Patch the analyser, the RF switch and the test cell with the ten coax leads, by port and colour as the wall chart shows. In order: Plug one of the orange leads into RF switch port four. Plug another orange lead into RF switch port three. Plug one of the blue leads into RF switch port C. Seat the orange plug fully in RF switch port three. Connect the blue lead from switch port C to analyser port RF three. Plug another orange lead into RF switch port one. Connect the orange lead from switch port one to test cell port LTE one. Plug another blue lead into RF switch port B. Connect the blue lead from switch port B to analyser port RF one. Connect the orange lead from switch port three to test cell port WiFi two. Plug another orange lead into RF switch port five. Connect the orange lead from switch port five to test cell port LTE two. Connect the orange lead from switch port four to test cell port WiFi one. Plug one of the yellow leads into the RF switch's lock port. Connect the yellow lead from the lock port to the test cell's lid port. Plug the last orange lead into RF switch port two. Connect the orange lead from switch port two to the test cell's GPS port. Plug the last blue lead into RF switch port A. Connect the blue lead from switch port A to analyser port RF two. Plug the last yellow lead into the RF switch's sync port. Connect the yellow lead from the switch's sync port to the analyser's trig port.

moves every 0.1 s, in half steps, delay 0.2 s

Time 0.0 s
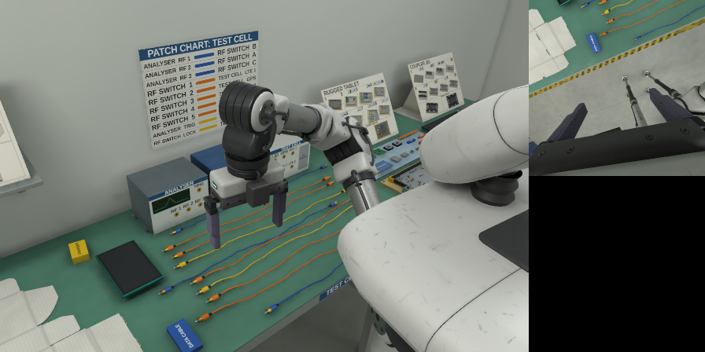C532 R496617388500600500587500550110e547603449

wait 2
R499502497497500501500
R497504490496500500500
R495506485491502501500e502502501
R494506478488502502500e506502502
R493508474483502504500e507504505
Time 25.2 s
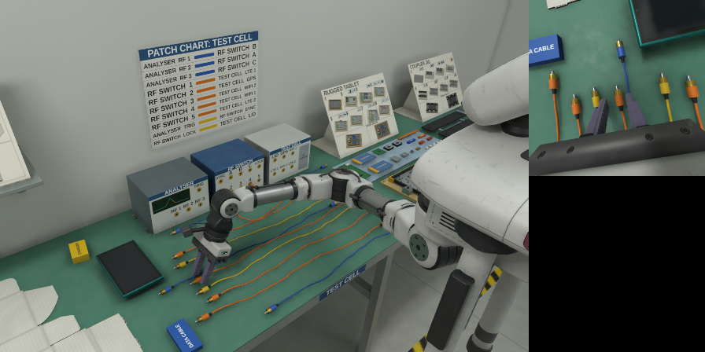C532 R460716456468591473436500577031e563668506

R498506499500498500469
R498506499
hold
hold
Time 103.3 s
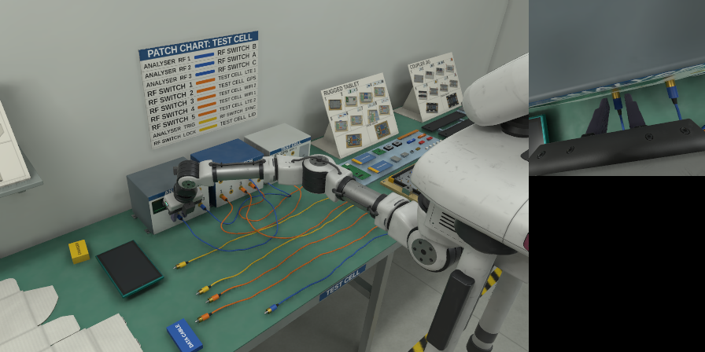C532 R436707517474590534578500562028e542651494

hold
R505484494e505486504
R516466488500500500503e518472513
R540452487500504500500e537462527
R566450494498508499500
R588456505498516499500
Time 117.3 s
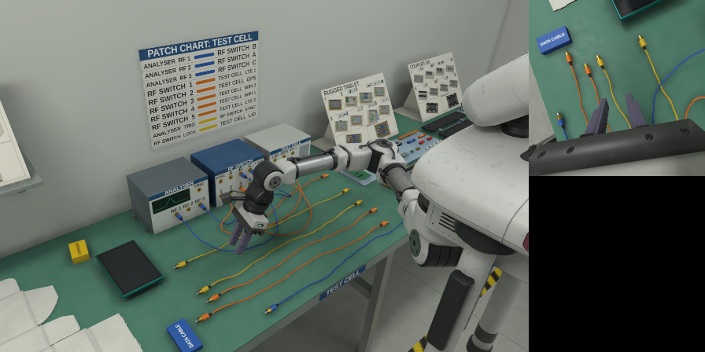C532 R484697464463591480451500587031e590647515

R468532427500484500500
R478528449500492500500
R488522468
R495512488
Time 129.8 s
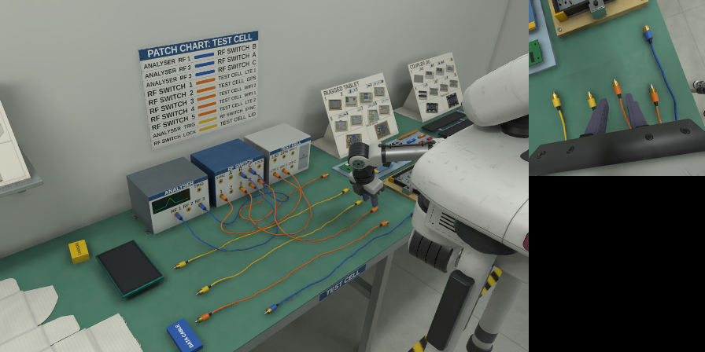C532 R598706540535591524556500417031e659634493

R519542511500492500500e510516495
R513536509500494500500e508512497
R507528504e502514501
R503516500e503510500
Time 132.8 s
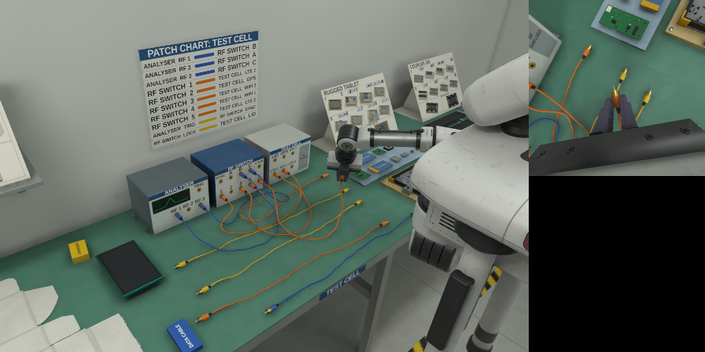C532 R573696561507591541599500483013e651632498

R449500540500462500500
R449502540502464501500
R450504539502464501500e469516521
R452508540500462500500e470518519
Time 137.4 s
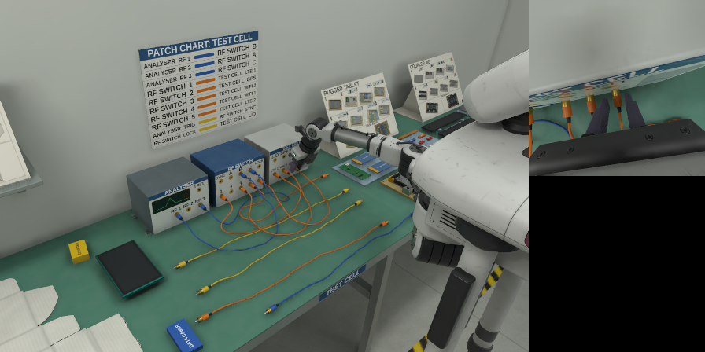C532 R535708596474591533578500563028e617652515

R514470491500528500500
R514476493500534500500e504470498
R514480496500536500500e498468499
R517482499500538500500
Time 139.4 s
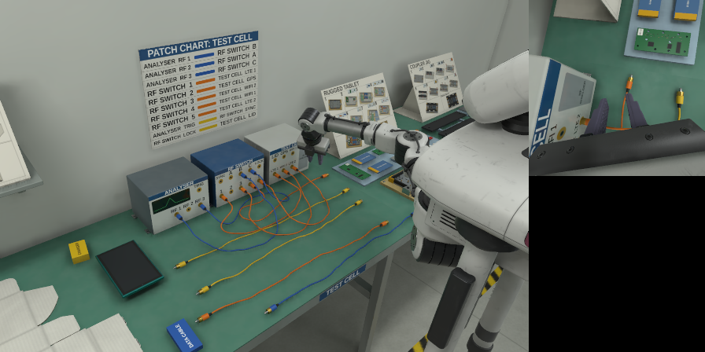C532 R556699596521591536586500449031e611641515

R517518502500536500500
R516518500500534500500
R514516499500528500500
R513516501500520500500
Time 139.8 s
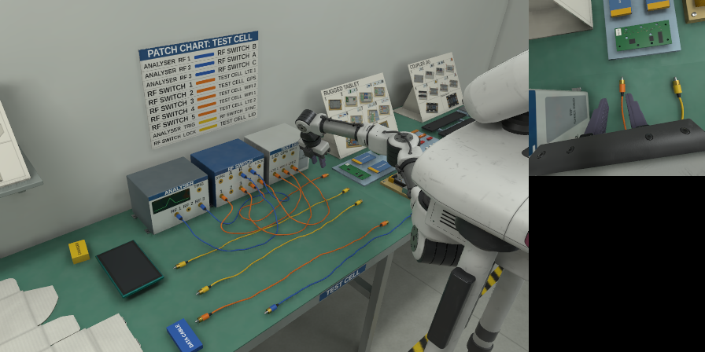C532 R559702597531591529569500427031e605643516

R511516499500512500500
R507510501500506500500
hold
R500500500
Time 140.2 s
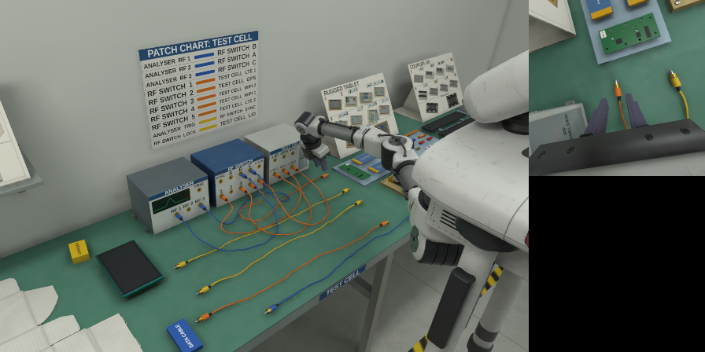C532 R562706597535591524556500417031e602646516

hold
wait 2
R506514505
R513530509
R515542510500502500500
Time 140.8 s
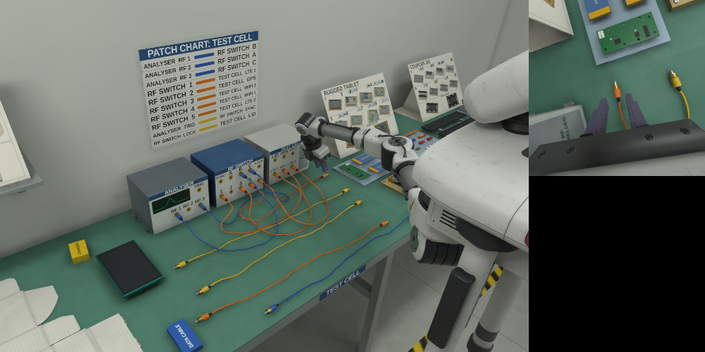C532 R562706597535591524556500417031e603646516

R515544510
R510536506
R506528502e499508502
R503514503
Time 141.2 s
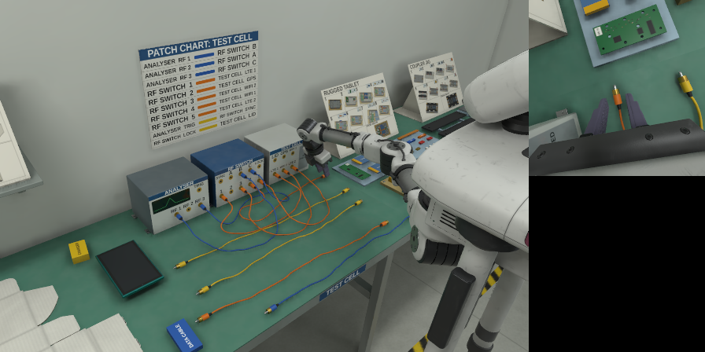C532 R565714599535591523555500416031e602651516

hold
hold
R502506501500500500469
hold
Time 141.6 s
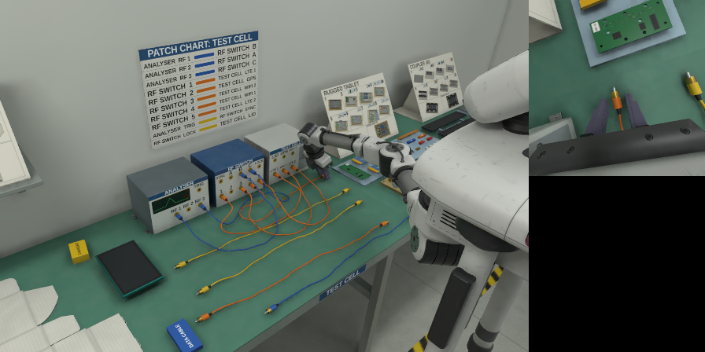C532 R566717599535591523555500416030e602652516

hold
hold
hold
hold
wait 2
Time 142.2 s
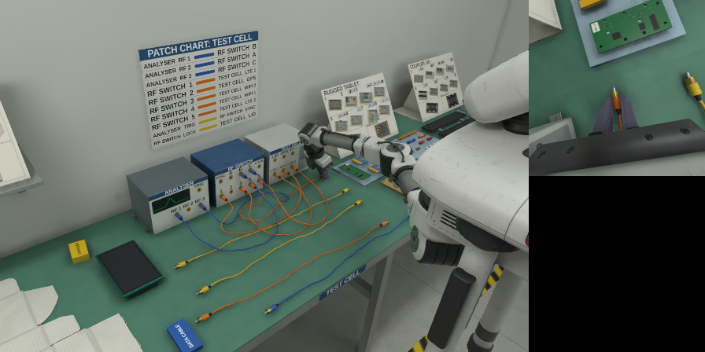C532 R566717599535591524555501416013e603652516

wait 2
R496488499500498500500
R493470496500494500500
R490460494500482500500
R489466491500472500500
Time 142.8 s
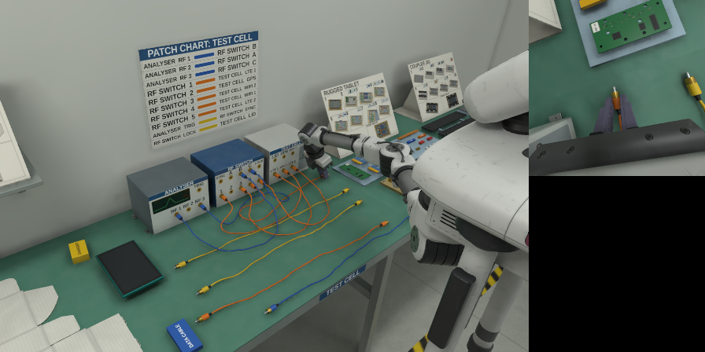C532 R566716599535591523555500417013e603651516

R487474491500466500500
R487480491500464500500e535476496
R485480490500462500500
R485478490500462500500
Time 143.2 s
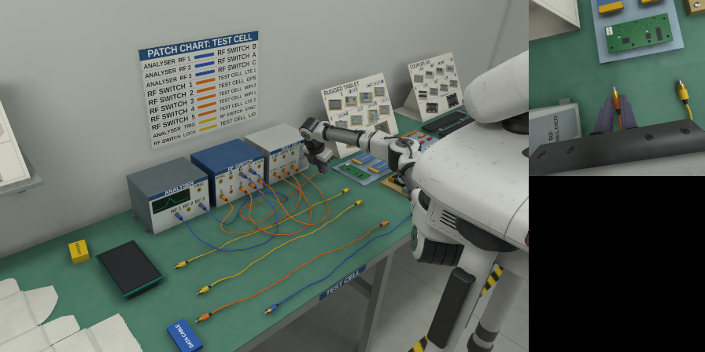C532 R563709597531590530569500428013e609647516

R485480490499462502500
R484482491499462502500
R482482490500462500500
R484482488500464500500e524484494
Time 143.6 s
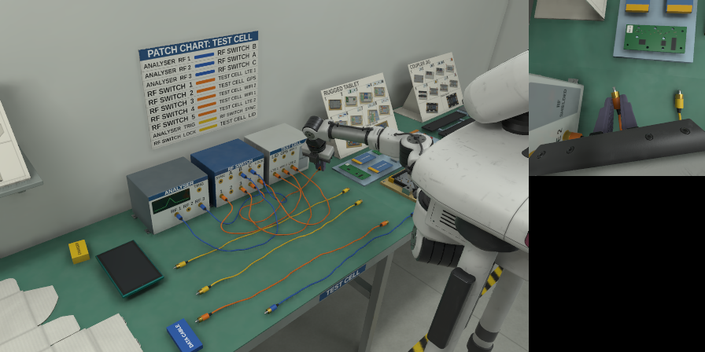C532 R560705595521590537586500450013e616643514

R482482490500464500500
R482484490500462500500
R481484489500462500500
R481484489500462500500
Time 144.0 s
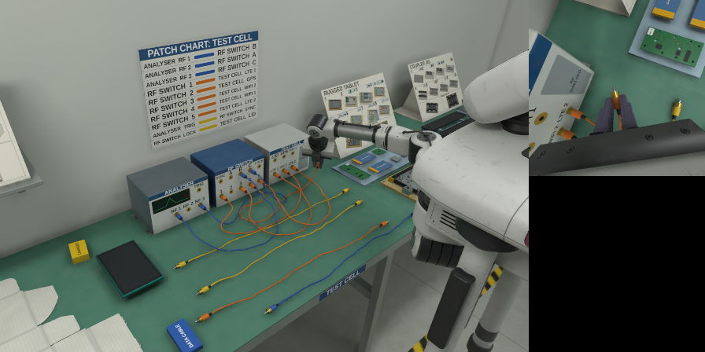C532 R557701593511590541597500475013e622640513

R481484489500462500500
R479486490499462502500e514494496
R479486490499462502500
R479486490500464500500
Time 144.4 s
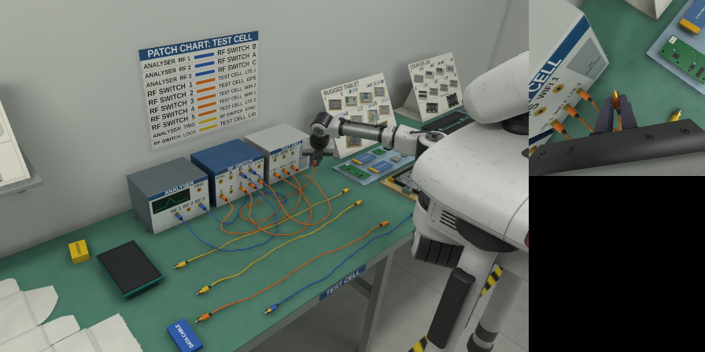C532 R553698591499590543600500503013e627640512

R478486492500464500500
R477488493500462500500
R477488496500462500500
R477490496500464500500
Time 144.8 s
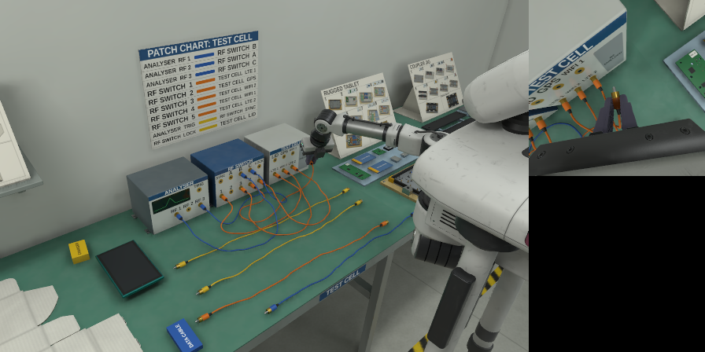C532 R548695589487591540595500530013e629640511

R476492500500468500500e492506503
R476494503500472500500e489504504
R478498507500480500500e481504507
R482502511500488500500
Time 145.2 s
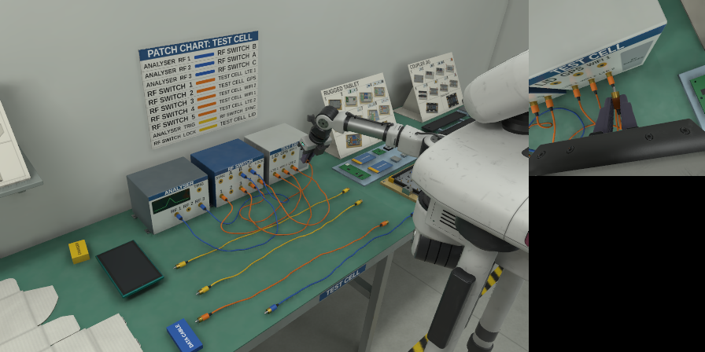C532 R543693588477591536584500554013e629642511

R491502508500494500500
R496500502
R500500500
hold
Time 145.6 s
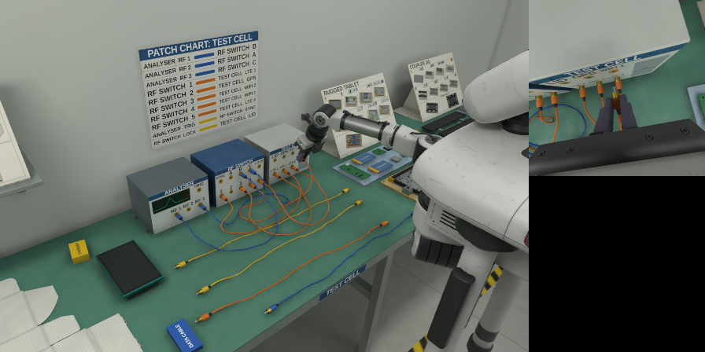C532 R539693590473591533578500563013e625643512

hold
R497500513
R492498525
R485498527
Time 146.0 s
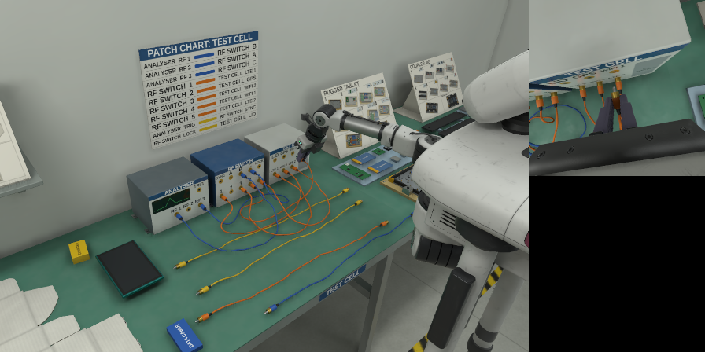C532 R539693590473591533578500563013e625643512

R483500522
R486500519
R486498519
R484500518
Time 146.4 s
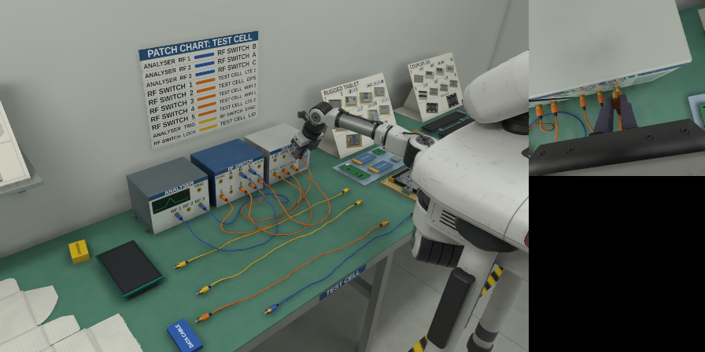C532 R536693595473591533578500563013e619644514

R483500520
R486500517
hold
hold
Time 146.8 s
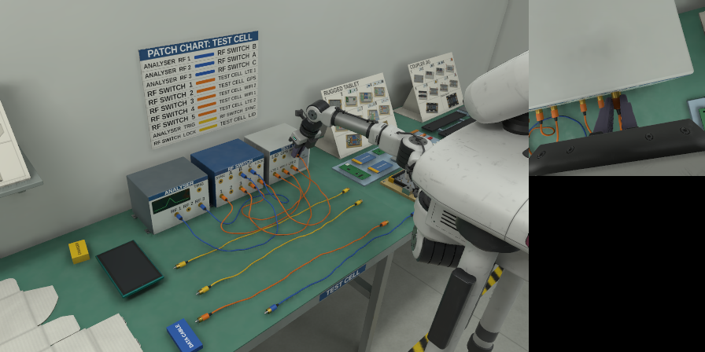C532 R535692597475591531578500563013e614645515

hold
R495500503
R498500499e515492498
R500500497
hold
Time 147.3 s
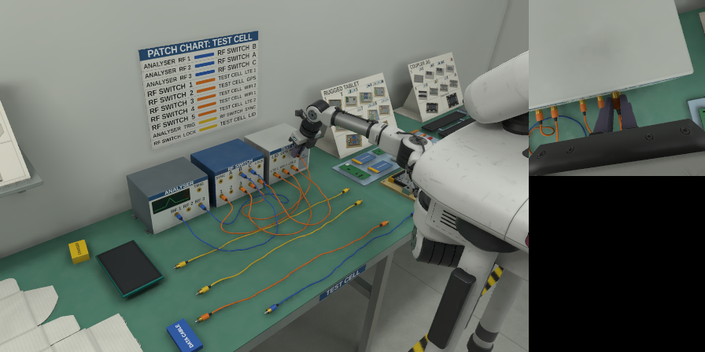C532 R535693597474591532578500562013e614645515

hold
R497498497500500500515
hold
hold
hold
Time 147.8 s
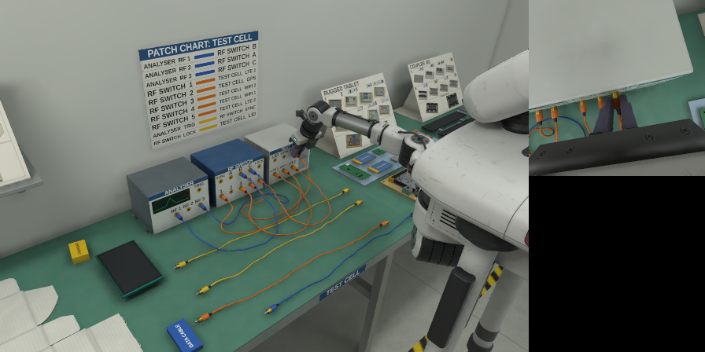C532 R535693597474591533578500562013e616644515

R501500498
hold
hold
hold
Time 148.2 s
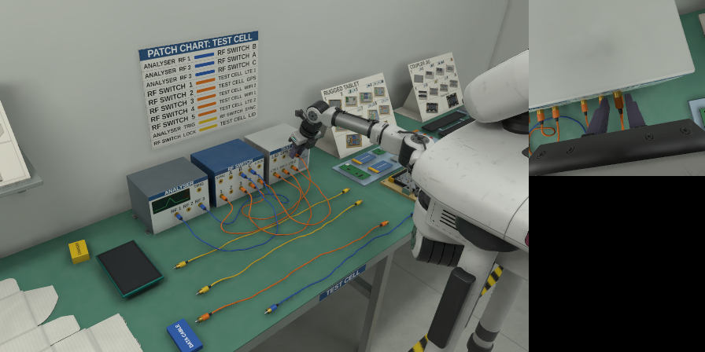C532 R535692597474591533578500562028e616644515

R507482492
R510466479500498500503
R500454457500494500500
R484454436500490500500
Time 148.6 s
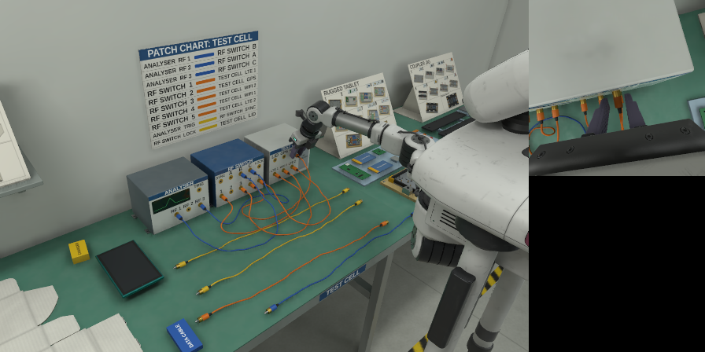C532 R535691596474591533578500562028e617643514

R466464417500482500500e524472491
R450476408500472500500e518480492
R438486404500466500500e505490497
R434494402498464499500e493500502
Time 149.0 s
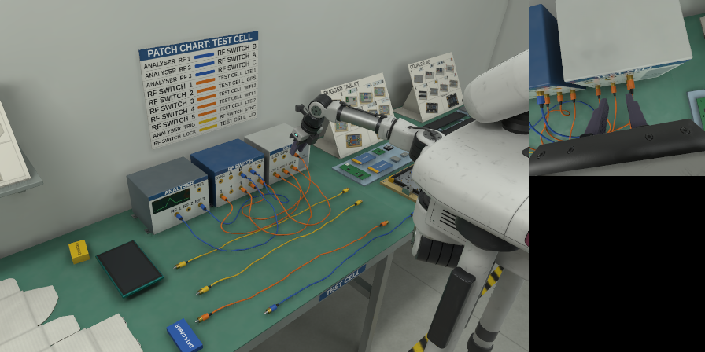C532 R533682584471590531573500568031e623638512

R433500404497462500500e485506505
R430502404499462502500e482508505
R430506407500462500500e472508508
R430508407500464500500e469510508
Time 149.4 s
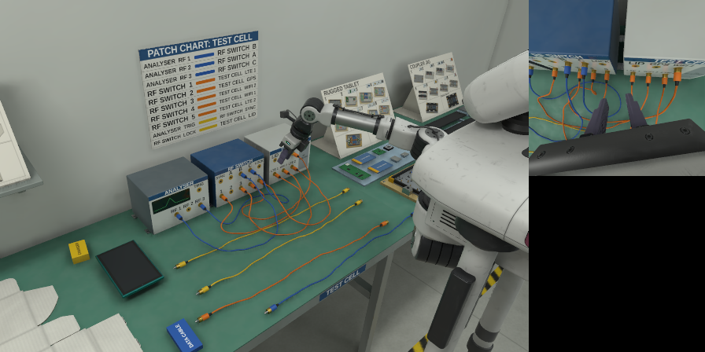C532 R520681564465591523553500584031e623637512

R429510408499464502500e460512510
R429512408499462502500e458512508
R427514410500462500500e448510508
R427516410500464500500e444512507
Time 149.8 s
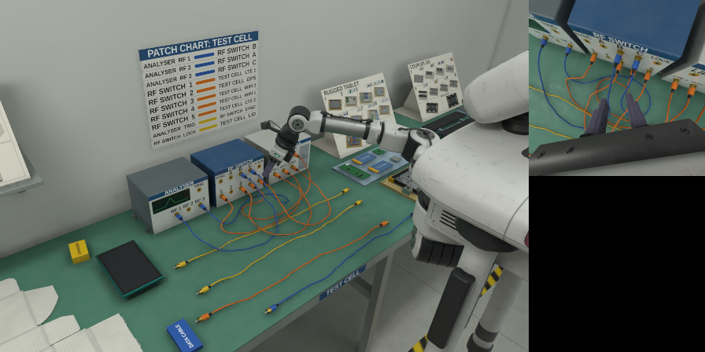C532 R505682544459591513529500596031e616639514

R429518411498464499500e439514505
R429520411498464499500e435520504
R430520413500464500500e432520502
R429522414500464500500e430518498
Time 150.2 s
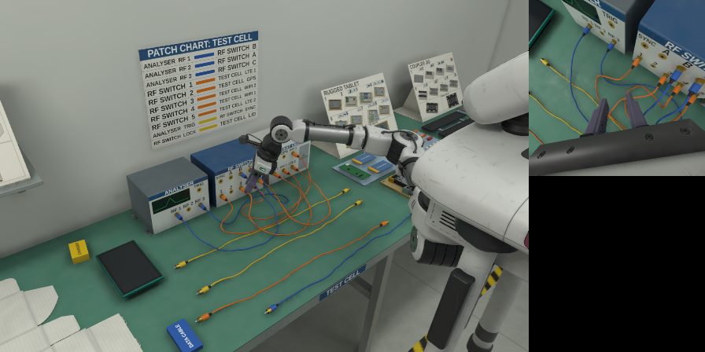C532 R490686525458591501502500600031e605641515

R429524414499462502500e426516494
R428526413499462502500
R429528414500464500500
R431530415500466500500e416520480
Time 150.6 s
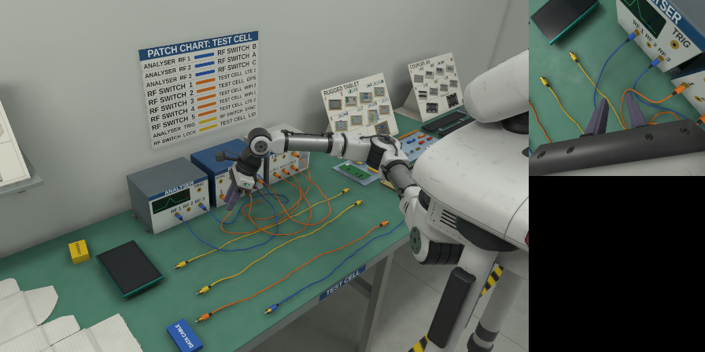C532 R475690506459591490475500597031e589645515

R432534417502466501500e418518476
R435538419502468501500e420524473
R443540429500476500500e427524471
R451538441500486500500e446520474
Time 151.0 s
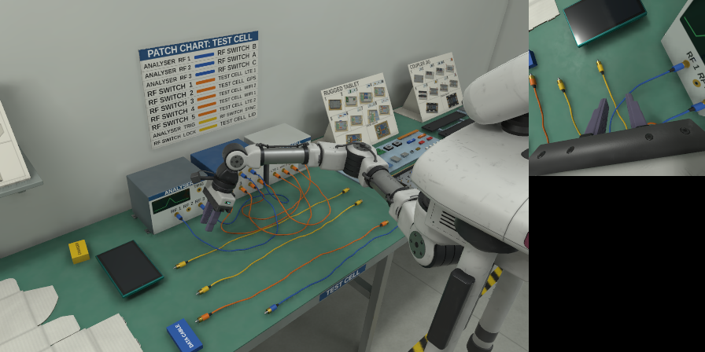C532 R460697488463591479451500587031e572650511

R466532460499492502500
R480522474
R491514489
hold
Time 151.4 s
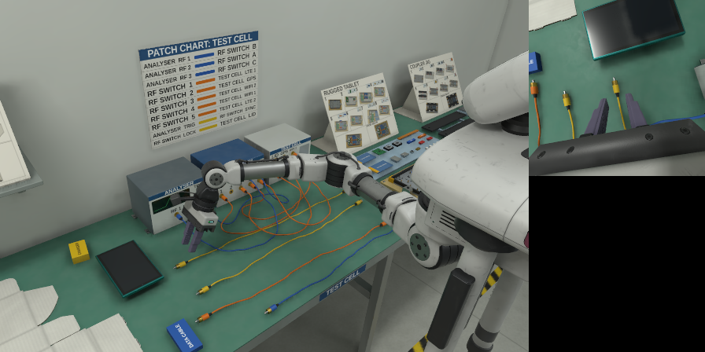C532 R450704475466591475440500580031e559654505

R500500500
hold
hold
hold
R493514496
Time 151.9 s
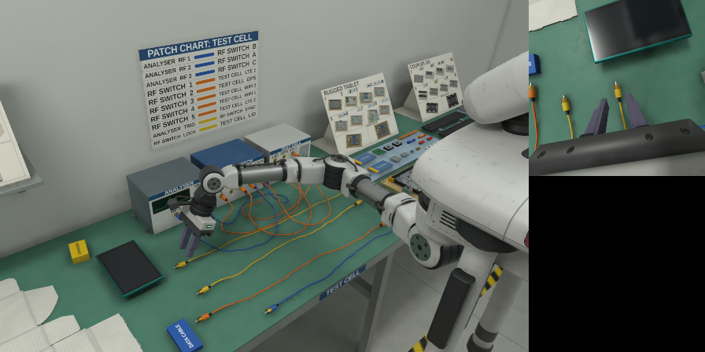C532 R448706474466590474440500580031e558655505

R484530491
R481542489
R482544490
R488538492500502500500e487512491
R494528495
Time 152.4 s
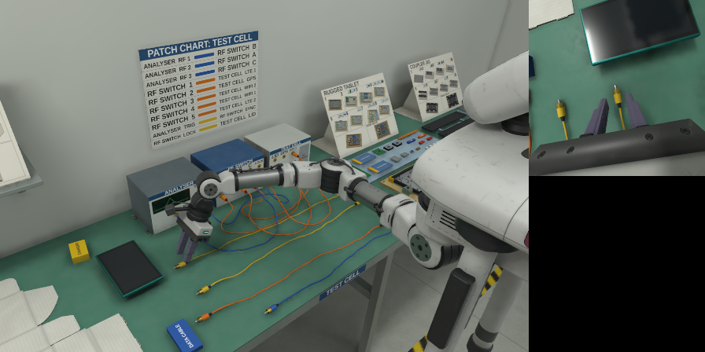C532 R446711472466590474440500580031e555658503

R497514500
hold
hold
R500504500500500500469
